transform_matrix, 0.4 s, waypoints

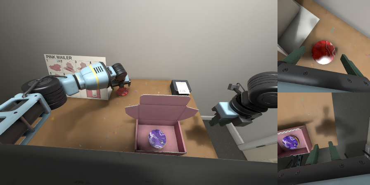R 339 -311 983, 0 0 -100, 5 -100 0, 30. L 650 168 846, 34 14 -93, 35 -94 -1, 110. Base. Camera 157 5 1373, 64 4 -76, 6 -100 0
right matrix: 0.999 0.047 -0.001 0.339 0.047 -0.999 -0.002 -0.311 -0.001 0.001 -1.000 0.983; gripper: 0.030
left matrix: 0.871 0.354 0.341 0.650 0.327 -0.935 0.137 0.168 0.368 -0.007 -0.930 0.846; gripper: 0.110
base: 0.000 0.000 0.000

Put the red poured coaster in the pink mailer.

right matrix: 0.999 0.047 -0.001 0.339 0.047 -0.999 -0.001 -0.311 -0.001 0.001 -1.000 0.983
left matrix: 0.869 0.352 0.349 0.650 0.326 -0.936 0.133 0.165 0.373 -0.002 -0.928 0.843
